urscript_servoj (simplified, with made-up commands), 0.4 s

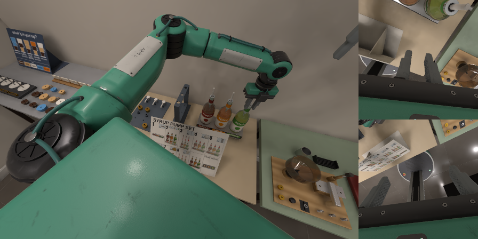R joints 137 33 -103 100 -50 98 -115, 486 -127 709, 0 0 -100, 0 -100 0, 110. L joints 96 14 -103 81 98 -78 96, 635 -1 371, 0 -1 -100, 51 -86 1, 24. Torso joints 769. Base. Head 35 54. Camera 116 41 830, 47 33 -82, 57 -82 0
right: servoj([2.3848, 0.5736, -1.7898, 1.7367, -0.8689, 1.7026, -2.0069])
right: rq_move(0)
left: servoj([1.6825, 0.2403, -1.8061, 1.4127, 1.7163, -1.3695, 1.6808])
left: rq_move(199)
set_torso([0.769])
set_base([0.000, 0.000, 0.0000])
set_head([0.6124, 0.9497])

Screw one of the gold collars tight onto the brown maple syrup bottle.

right: servoj([2.3874, 0.5721, -1.7881, 1.7297, -0.8662, 1.7086, -2.0099])
left: servoj([1.6895, 0.2379, -1.8094, 1.4080, 1.7256, -1.3702, 1.6762])
set_torso([0.752])
set_base([0.000, 0.000, 0.0001])
